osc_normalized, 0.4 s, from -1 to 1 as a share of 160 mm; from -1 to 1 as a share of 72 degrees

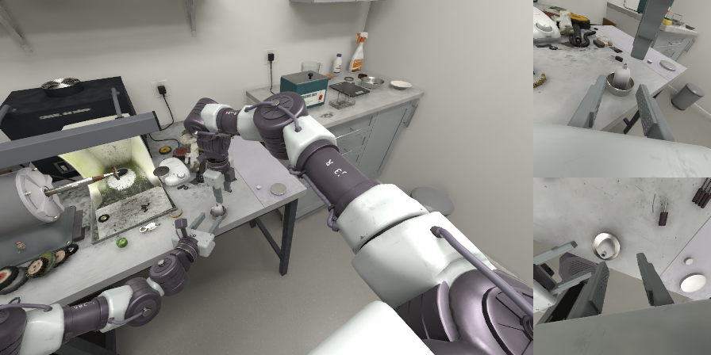R 643 -173 75, 1 1 -100, 63 -77 0, 46. L 604 -110 42, 69 -69 -21, -71 -71 0, 49. Camera 128 -41 622, 64 -38 -67, -51 -86 0

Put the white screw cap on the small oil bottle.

[0.131, -0.528, -0.152, 0.023, -0.029, -0.106, 0.20, 0.181, -0.192, -0.053, -0.006, -0.009, -0.001, 0.10]
